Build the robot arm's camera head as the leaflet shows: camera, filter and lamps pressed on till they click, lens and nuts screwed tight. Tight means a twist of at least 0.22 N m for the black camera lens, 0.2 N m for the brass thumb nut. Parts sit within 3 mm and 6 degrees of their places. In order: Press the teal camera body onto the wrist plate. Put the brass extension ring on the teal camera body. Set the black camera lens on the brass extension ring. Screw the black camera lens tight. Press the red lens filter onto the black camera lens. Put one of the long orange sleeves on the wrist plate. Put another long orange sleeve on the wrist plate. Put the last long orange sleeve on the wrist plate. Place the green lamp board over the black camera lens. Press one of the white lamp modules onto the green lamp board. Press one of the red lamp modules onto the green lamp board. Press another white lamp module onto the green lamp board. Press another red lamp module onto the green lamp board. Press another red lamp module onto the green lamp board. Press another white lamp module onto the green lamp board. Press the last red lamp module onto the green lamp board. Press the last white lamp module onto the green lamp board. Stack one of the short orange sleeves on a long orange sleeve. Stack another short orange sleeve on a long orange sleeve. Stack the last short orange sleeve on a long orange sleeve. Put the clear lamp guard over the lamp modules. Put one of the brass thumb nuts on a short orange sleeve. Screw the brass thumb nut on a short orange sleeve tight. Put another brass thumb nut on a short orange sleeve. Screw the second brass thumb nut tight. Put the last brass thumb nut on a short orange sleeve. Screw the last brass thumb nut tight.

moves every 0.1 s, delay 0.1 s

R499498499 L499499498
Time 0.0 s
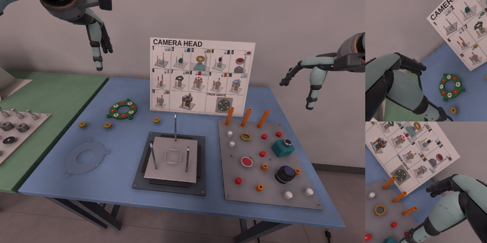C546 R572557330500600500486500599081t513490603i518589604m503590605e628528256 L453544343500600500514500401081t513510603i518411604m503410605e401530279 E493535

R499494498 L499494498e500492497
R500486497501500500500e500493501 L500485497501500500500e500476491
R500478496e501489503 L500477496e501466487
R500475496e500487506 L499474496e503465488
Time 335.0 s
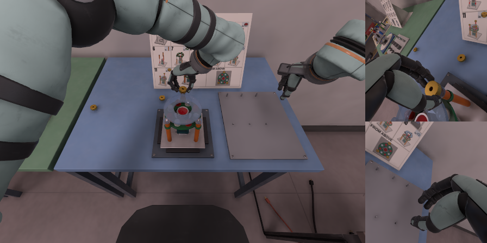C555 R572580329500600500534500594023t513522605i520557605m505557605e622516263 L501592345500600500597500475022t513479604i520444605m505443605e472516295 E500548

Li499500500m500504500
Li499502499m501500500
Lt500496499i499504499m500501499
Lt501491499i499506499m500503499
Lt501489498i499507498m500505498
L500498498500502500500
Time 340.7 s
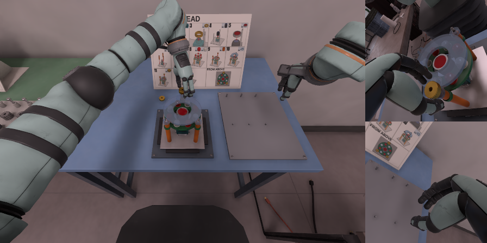C555 R572580329500600500534500594023t513522605i520557605m505557605e621516263 L501593345499600500444500583038t513486604i520435605m505435605e452558307 E500548

L497498499500450499500
L498498499501450499500
L499498499500450499500e465523490
L500498499500450499500
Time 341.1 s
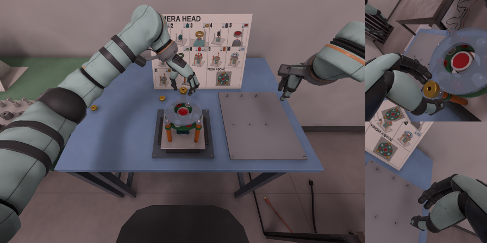C555 R572580329500600500534500594023t513522605i520557605m505557605e622516262 L501592345498600500403498522038t513486604i520435605m505435605e432570305 E500548

L500499499500450499500
L499498498501451499500e482503494
L499498498500451499500
L499499498500451499500
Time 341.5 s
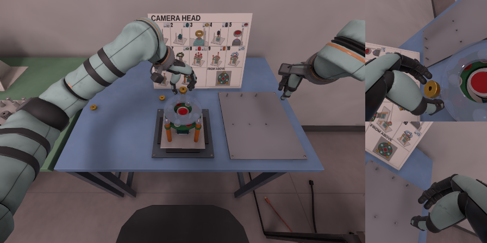C555 R572580329500600500534500594023t513522605i520557605m505557605e622516262 L501592345499600500414499449038t513486604i520435605m505435605e421574301 E500548

L500499499500451500500e507489505
L500498499500450500500
L500498499500450500500
L500498499500451500500
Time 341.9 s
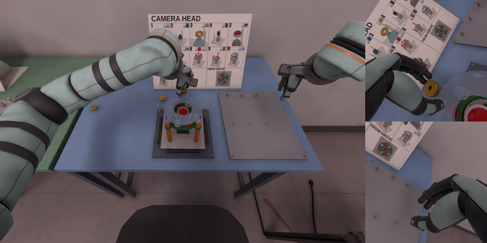C555 R572580329500600500534500594023t513522605i520557605m505557605e622516263 L500592345500600499473499404038t513486604i520435605m505435605e423569303 E500548

L500497499501450500500
L500498498500450501500
L500498498499452501500e540440505
L500498498499454501500e545424497
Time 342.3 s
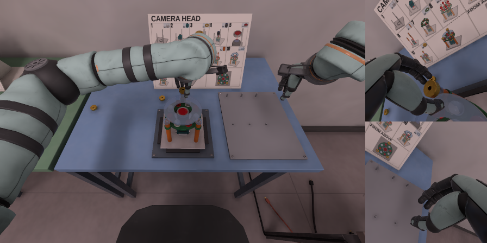C555 R572580329500600500534500594023t513522605i520557605m505557605e622516263 L501593344501600499546499411038t513486604i520435605m505435605e436555308 E500548

L498497498500457501500e555417484
L498494499501469500500e548438479
L497492501501486500500t500497500i500503500m500503500e523474488
L497496500500497500500t500495500i500504500m500504500e506497498
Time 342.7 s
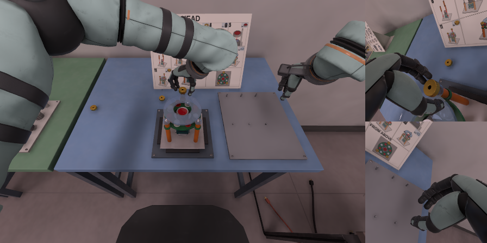C555 R572580329500600500534500594023t513522605i520557605m505557605e621516263 L501592345500600500585500447038t513486604i520435605m505435605e456523303 E500548

Li500504500m500504500e502501500
Lt500496500i500504500m500504500
Lt500496500i500504500m500504500
Lt500496500i500504500m500504500
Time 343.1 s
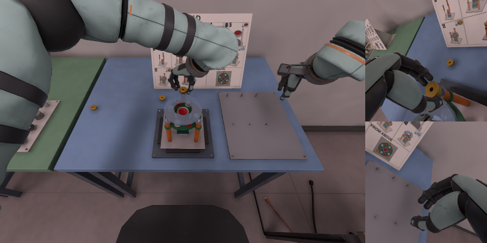C555 R572580329500600500534500594023t513522605i520557605m505557605e622516263 L501592345500600500585500448028t513481604i520440605m505440605e458521302 E500548

Lt500496500i500504500m500504500
Lt500496500i500504500m500504500
Lt500496500i500499500m500504500
Lt500499500i500501500m500499500
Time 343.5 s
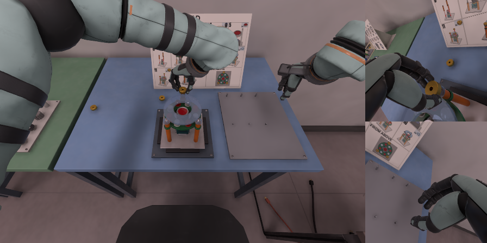C555 R572580329500600500534500594023t513522605i520557605m505557605e621516263 L500592345500600500585500448021t513478605i520444605m505444605e457521302 E500548

Lt500495498i500503499m500501499
Lt500490497i499505499m500503499
L499499499500505500500t500492498i499504499m500503499
L499499499500523500500m500503499e484497502
L498499499500541500500
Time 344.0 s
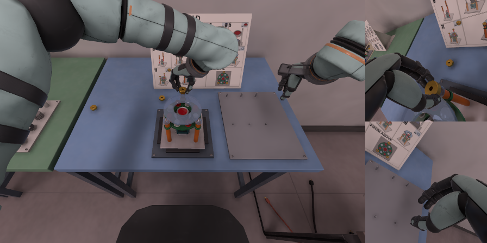C555 R572580329500600500534500594023t513522605i520557605m505557605e621516263 L500592345500600500584500445020t513477604i520444605m505445605e457521302 E500548

L498499499500548499500t501492498i500504499m500503499
L499499499499550499500t501491498i500505499m500504499e448524508
L499499499500550500500t500490498
L499499499500549499500
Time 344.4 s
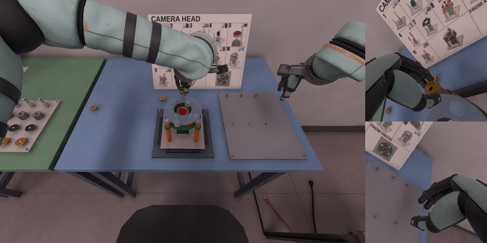C555 R572580329500600500534500594023t513522605i520557605m505557605e622516263 L501592345500600499530499405019t513476604i520444605m505445605e438525305 E500548

L499499499500550499500i499505499
L499499498500550499500
L499499498500550499500
L499499499499550499500
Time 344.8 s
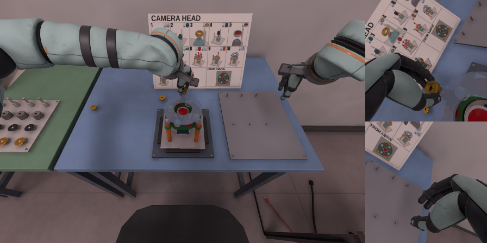C555 R572580329500600500534500594023t513522605i520557605m505557605e622516262 L501592345499600500456499410019t513476604i520444605m505445605e419536304 E500548

L500499499499550499500
L500499499500550499500
L500499499500549499500
L500499499500550500500
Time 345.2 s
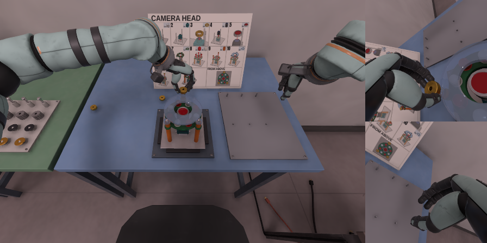C555 R572580329500600500534500594023t513522605i520557605m505557605e622516262 L501592345499600500406499465019t513476604i520444605m505444605e415546303 E500548

L500499498500550500500
L500499498500550500500
L500499498500550500500
L500499498500547500500e557505505
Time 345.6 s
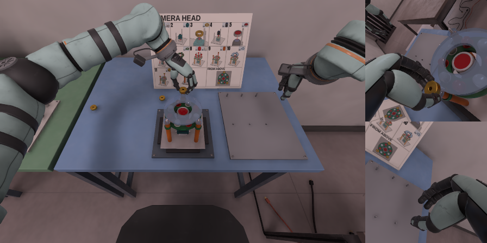C555 R572580329500600500534500594023t513522605i520557605m505557605e622516262 L501592345500600500408500539019t513476604i520444605m505444605e428553306 E500548

L500499497500537501500e550506500
L499499497501526501500
L499499497501521502500
L499498498501520502500e538498495
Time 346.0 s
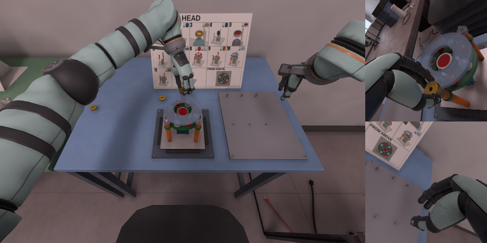C555 R572580329500600500534500594023t513522605i520557605m505557605e621516262 L501592345502600499443501582019t513477605i520445605m505445605e446555308 E500548

L500499499501518501500t501493498i500502499m500502499e539505492
L500501498501510501500t500499500i500501500m500501500
Lt499501500i500499500m500499500
Lt499501500m500498500
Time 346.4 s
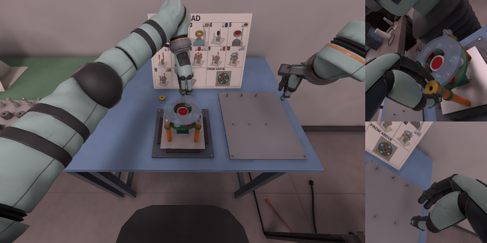C555 R572580329500600500534500594023t513522605i520557605m505557605e621516262 L501592345502600499465501594020t514477605i520444605m505446605e458555306 E500548

Lt499502500i500498500m500497500
Lt499502500i500497500m500497500
Lt499506500i500494500m500494500
Lt500505500i500495500
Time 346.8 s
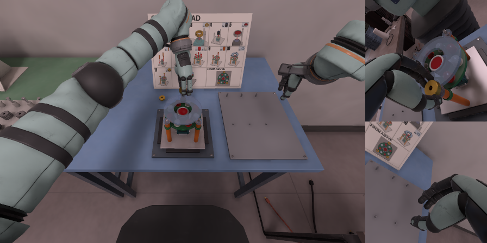C555 R572580329500600500534500594023t513522605i520557605m505557605e622516262 L501592345501600500465500594025t513480605i520442605m505443605e459555306 E500548

Li500497500
Lt500501500
hold
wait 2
L497497497500479501500
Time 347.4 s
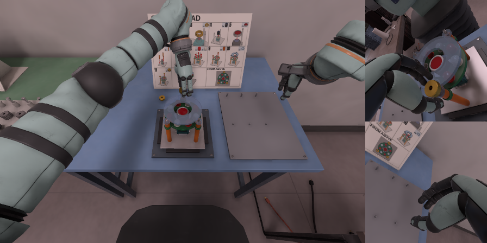C555 R572580329500600500534500594023t513522605i520557605m505557605e622516262 L501592345500600500465500594034t513484605i520437605m505438605e459555306 E500548

L497497497500458501500e452530503
L496498498500451499500
L497499499500450499500
L498499499500449499500
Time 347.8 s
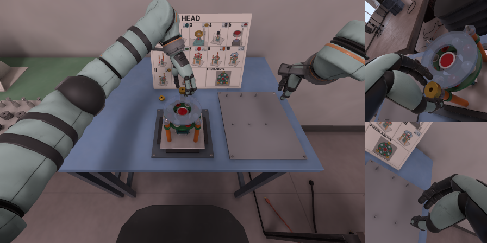C555 R572580329500600500534500594023t513522605i520557605m505557605e621516262 L500592345499600500425499566034t513484605i520437605m505438605e443566306 E500548

L500498498500449499500
L499498498500450499500e470519489
L499498499501450499500
L499499499501450499500
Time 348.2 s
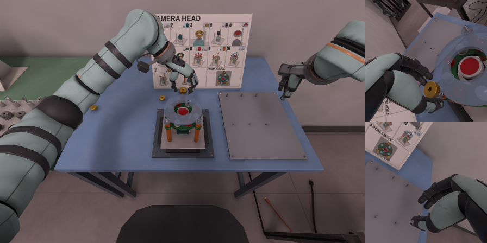C555 R572580329500600500534500594023t513522605i520557605m505557605e622516262 L500592345498600499400498495034t513484605i520437605m505438605e427575302 E500548

L499498499500451499500e488500497
L499498498500451499500
L499498498500450499500
L500498499500450499500e514486508
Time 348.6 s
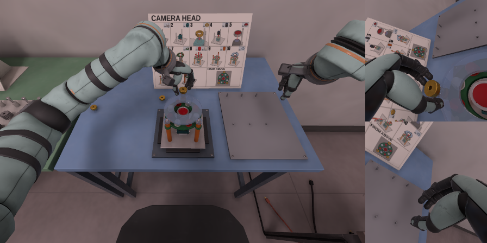C555 R572580329500600500534500594023t513522605i520557605m505557605e622516262 L500592345499600499431499427034t513484605i520437605m505438605e421574301 E500548

L500498499500451500500
L500498499500450500500
L500498498500450500500
L500498498500451501500e534453511
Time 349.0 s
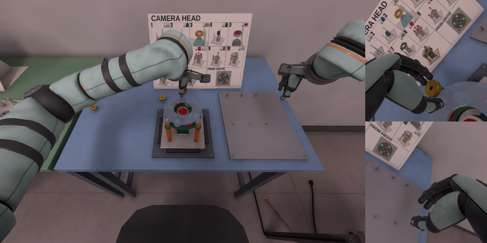C555 R572580329500600500534500594023t513522605i520557605m505557605e622516263 L500592345501600499501499400034t513484605i520437605m505438605e429566305 E500548

L500498498500451501500e537432507
L499498498500455501500e540420498
L498498498499459501500e551415485
Re499500502 L497496499500468500500t500496500i500503500m500501501e549432478
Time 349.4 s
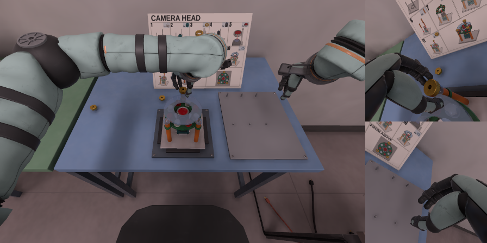C555 R572580329500600500534500594023t513522605i520557605m505557605e622516262 L501593344500600500566500425034t513484605i520437605m505438605e444539308 E500548

L497493501501483499500t500493500i500505500m500504501e527468486
Li500505500m500505500
L497498500t500494500i500505500m500506500
Lt500495500i500505500m500506500
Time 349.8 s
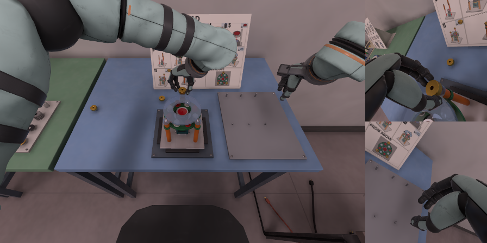C555 R572580330500600500534500594023t513522605i520557605m505557605e621516263 L500592345501600500586499449025t513479605i520442605m505441606e457521302 E500548

Lt500499500i500506500m500505500
Lt500499499i500506500m500506500
Li500501500m500506500
Lt500493499i499503499m500501499
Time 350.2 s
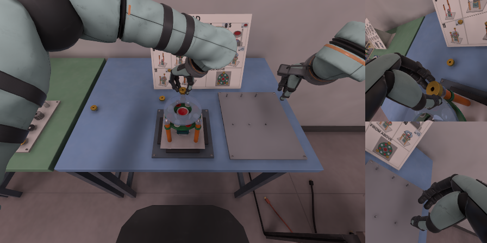C555 R572580329500600500534500594023t513522605i520557605m505557605e621516263 L500592345501600500586499448021t513479605i521445606m505447606e457521302 E500548

Lt501488498i499505498m500502498
Lt501485497i499506498m500503498
Lt501488497
L499499499501502500500t501489497
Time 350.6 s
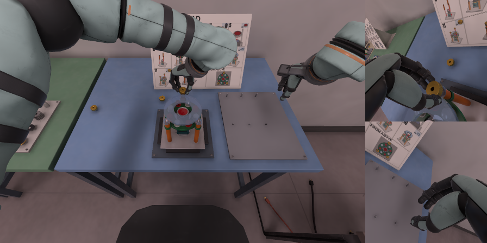C555 R572580329500600500534500594023t513522605i520557605m505557605e621516263 L500592345501600500585499448019t512478605i521445606m505447605e457521302 E500548

L498499499501519500500m500504498e488496501
L498499499500539500500
L499499499499548500500i499507498
L499499499499550500500t501488497m500505498
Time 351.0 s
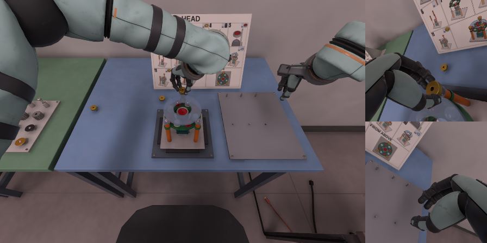C555 R572580329500600500534500594023t513522605i520557605m505557605e621516263 L500592345500600500566500425019t513478605i521445606m505447605e450520303 E500548

L499499498500550499500t501487497i498509498
L499499498500550499500m500506498
L499499498500550499500
L499499498500550499500
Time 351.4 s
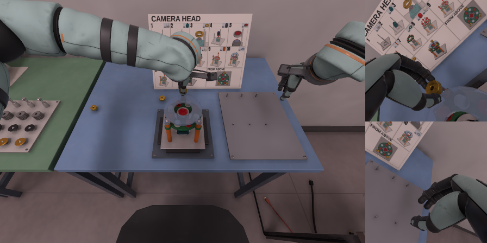C555 R572580329500600500534500594023t513522605i520557605m505557605e622516262 L500592345500600499497499400018t513477605i520444606m505447605e429529304 E500548

L499499497500550499500
L499499497499550499500
L499500497499549499500
L499499497499550499500
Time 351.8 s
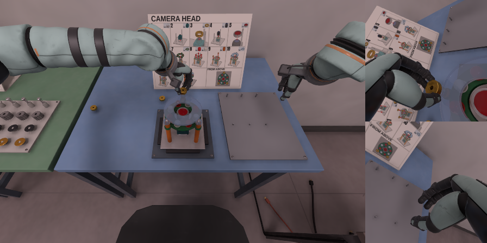C555 R572580329500600500534500594023t513522605i520557605m505557605e622516262 L500592345499600500429499430018t513476605i520444606m505446606e415539302 E500548

L499499497499550500500
L499500497499550499500t501490498i499511497
L499500497499550499500t501490497m500508496
L499499497499550500500
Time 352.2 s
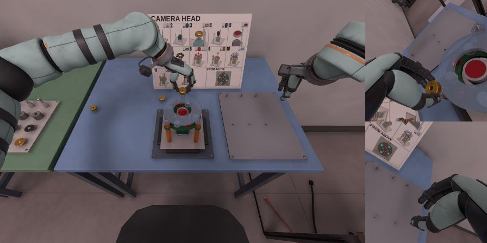C555 R572580329500600500534500594023t513522605i520557605m505557605e622516262 L500592345499600500400499498018t512476605i520444606m505445606e418550304 E500548

L498499497499550500500
L498498497499550500500e558507506
L498498497500543500500e556508502
L498499497500534500500t504488497i498508497
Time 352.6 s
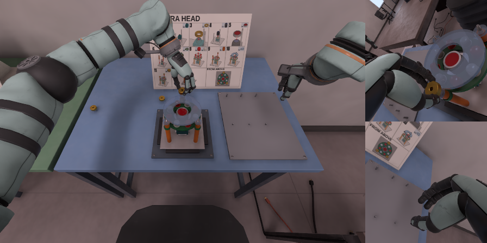C555 R572580329500600500534500594023t513522605i520557605m505557605e621516262 L500592345500600500426500567018t511477605i521446606m506446605e437554308 E500548

L497498497500529501500e548500495
L497499498501520501500t502494499i499504499m500504499e539507494
L498500498501508501500t499500500i501500500m500500501
Lt499501500i500499500m500499500
